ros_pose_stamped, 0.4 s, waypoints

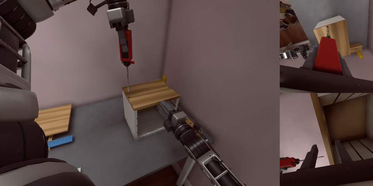R 490 229 992, 48 88 0, 0 0 -100, 45. L 446 392 1242, 9 -14 -99, 85 52 0, 42. Base. Head 39 35. Camera 109 55 1361, 64 51 -58, 63 -78 0
right_pose: {position: {x: 0.4901, y: 0.2292, z: 0.9920}, orientation: {x: -0.685, y: 0.174, z: -0.173, w: 0.686}}
right_gripper: {position: 0.0448}
left_pose: {position: {x: 0.4463, y: 0.3922, z: 1.2419}, orientation: {x: 0.486, y: 0.870, z: -0.038, w: 0.071}}
left_gripper: {position: 0.0418}
base: {forward: 0.0000, left: 0.0000, turn_left: 0.000}
head: {pan: 0.679, tilt: 0.613}

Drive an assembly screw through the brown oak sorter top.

right_pose: {position: {x: 0.5057, y: 0.2609, z: 0.9927}, orientation: {x: -0.686, y: 0.170, z: -0.170, w: 0.687}}
left_pose: {position: {x: 0.4450, y: 0.3917, z: 1.2186}, orientation: {x: 0.482, y: 0.872, z: -0.043, w: 0.074}}
left_gripper: {position: 0.0317}
head: {pan: 0.677, tilt: 0.613}
